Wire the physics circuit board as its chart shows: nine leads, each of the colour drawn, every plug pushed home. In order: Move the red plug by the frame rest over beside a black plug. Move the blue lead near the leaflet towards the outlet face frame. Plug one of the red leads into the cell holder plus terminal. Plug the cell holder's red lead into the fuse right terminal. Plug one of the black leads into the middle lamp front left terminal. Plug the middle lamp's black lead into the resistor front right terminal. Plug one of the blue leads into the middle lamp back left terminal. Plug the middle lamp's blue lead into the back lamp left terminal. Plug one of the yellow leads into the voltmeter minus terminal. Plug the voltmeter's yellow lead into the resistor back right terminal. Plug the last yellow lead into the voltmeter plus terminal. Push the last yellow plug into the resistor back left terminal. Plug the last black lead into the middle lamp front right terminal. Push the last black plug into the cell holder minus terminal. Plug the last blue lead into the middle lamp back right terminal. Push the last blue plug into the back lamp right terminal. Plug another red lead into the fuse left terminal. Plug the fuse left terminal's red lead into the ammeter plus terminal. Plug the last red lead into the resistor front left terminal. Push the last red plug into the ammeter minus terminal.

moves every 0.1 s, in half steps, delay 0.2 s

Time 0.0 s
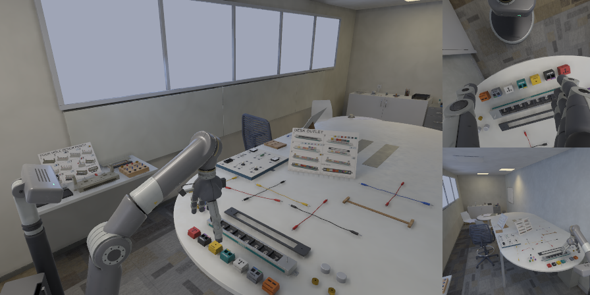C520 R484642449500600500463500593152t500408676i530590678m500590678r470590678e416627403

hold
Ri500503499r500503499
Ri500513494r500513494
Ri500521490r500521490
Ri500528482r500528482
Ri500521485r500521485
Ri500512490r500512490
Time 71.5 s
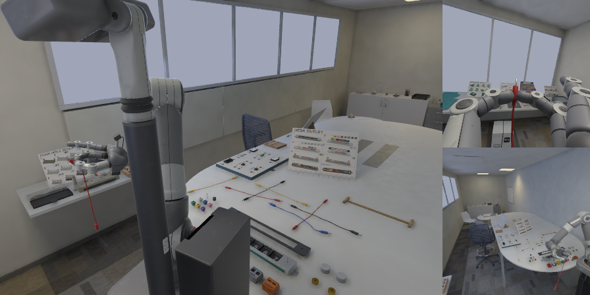C520 R368589464416484449450491586004t500483659i530595676m500510660r470594677e457530436

B507500496
B506500497
B506500497
B505500498
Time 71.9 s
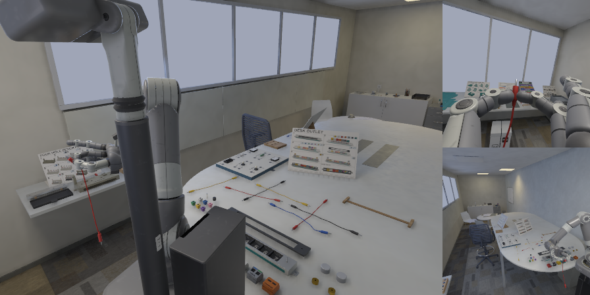C520 R367589467415484450451491587004t500483659i530595676m500510660r470594677e455530438

B503500498
B502500499
B502500499
hold
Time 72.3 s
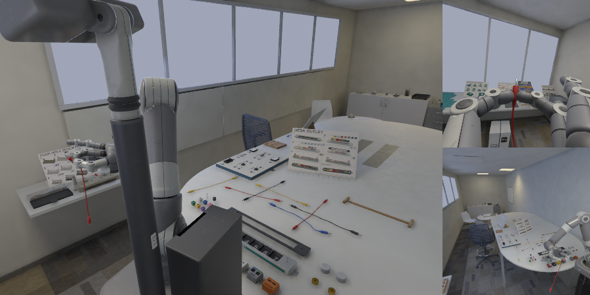C520 R365589469415484451451491587004t500483659i530595676m500510660r470594677e453530439

hold
Rm500488493
B501500500
hold
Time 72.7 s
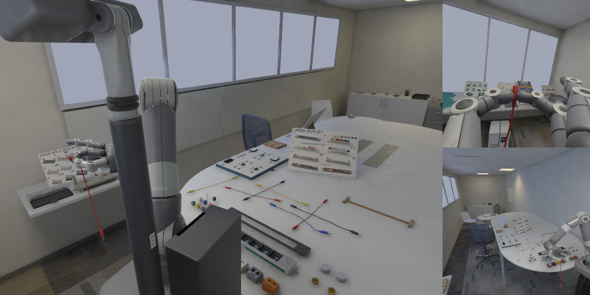C520 R365589470414484451452491587004t500483659i530595676m500510660r470594677e453530440

B502500499
hold
B502500499
B503500499
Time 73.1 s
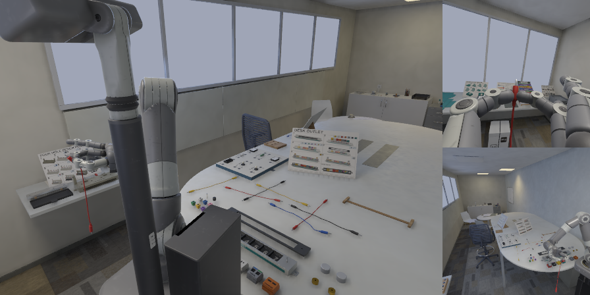C520 R364589470414484451452491587004t500483659i530595676m500511661r470594677e453530440

B503500498
B503500498
B504500498
B504500498
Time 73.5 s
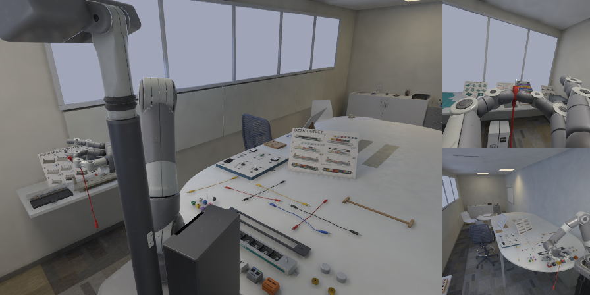C520 R364589471414484451452491587004t500483659i530595676m500511661r470594677e452530441

B504500498
B504500498
B504500498
B505500498
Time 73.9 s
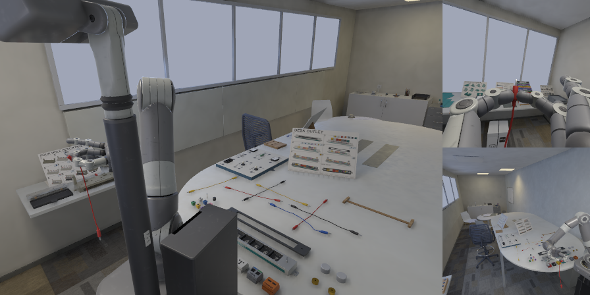C520 R363589472414484452453491588004t500483659i530595676m500511661r470594677e451530442

B505500498
B505500497
B505500497
B505500498
